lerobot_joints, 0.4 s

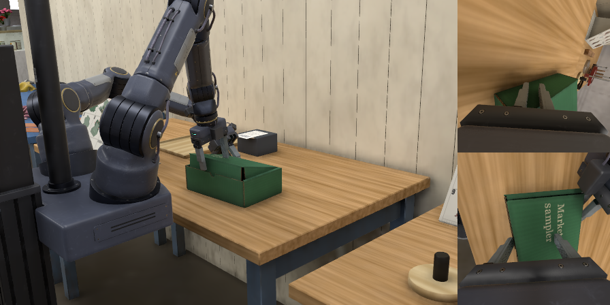R joints -31 49 -4 103 -36 34 -34, 455 1 105, 17 1 -98, 98 4 17, 85. L joints 28 77 48 71 -31 46 13, 588 41 51, 3 -71 -71, 3 -71 71, 20. Torso joints 539. Base. Camera -480 -1127 531, 64 72 -27, 74 -67 -4
{"right_j1.pos": -31.4, "right_j2.pos": 49.2, "right_j3.pos": -3.6, "right_j4.pos": 102.6, "right_j5.pos": -35.9, "right_j6.pos": 34.0, "right_j7.pos": -34.3, "right_grip.pos": 77, "left_j1.pos": 28.5, "left_j2.pos": 77.2, "left_j3.pos": 48.2, "left_j4.pos": 71.3, "left_j5.pos": -31.1, "left_j6.pos": 46.5, "left_j7.pos": 12.8, "left_grip.pos": 19, "t1.pos": 538.9, "forward.pos": 0.0, "left.pos": 0.0, "turn_left.pos": 0.0}

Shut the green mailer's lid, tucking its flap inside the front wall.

{"right_j1.pos": -25.8, "right_j2.pos": 52.6, "right_j3.pos": 1.1, "right_j4.pos": 98.2, "right_j5.pos": -31.3, "right_j6.pos": 40.3, "right_j7.pos": -40.7, "right_grip.pos": 77, "left_j1.pos": 28.6, "left_j2.pos": 77.1, "left_j3.pos": 48.2, "left_j4.pos": 71.6, "left_j5.pos": -31.1, "left_j6.pos": 46.3, "left_j7.pos": 12.9, "left_grip.pos": 19, "t1.pos": 538.7, "forward.pos": 0.0, "left.pos": 0.0, "turn_left.pos": 0.0}
